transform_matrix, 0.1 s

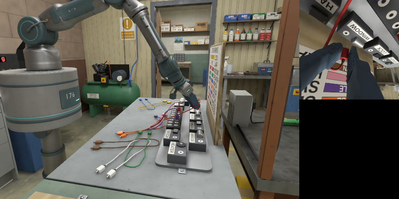R 756 152 977, 49 36 -79, -50 86 9, 15. Base. Camera 735 -749 1237, -22 94 -25, 97 22 -2
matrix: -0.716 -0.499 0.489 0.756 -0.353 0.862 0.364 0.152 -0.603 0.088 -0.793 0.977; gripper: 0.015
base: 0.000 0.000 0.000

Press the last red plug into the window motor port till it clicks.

matrix: -0.701 -0.516 0.492 0.765 -0.376 0.854 0.361 0.156 -0.606 0.068 -0.793 0.956; gripper: 0.000
